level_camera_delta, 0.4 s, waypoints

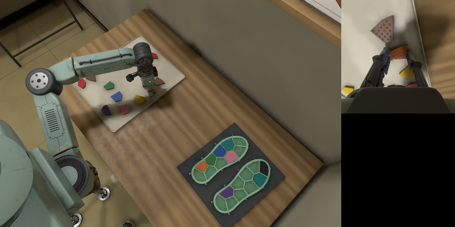R -104 935 543, 0 100 0, 33 0 -94, 42. Base. Camera 962, 0 91 40, 100 0 0

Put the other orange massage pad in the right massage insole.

R505474493500503500490 B500500500
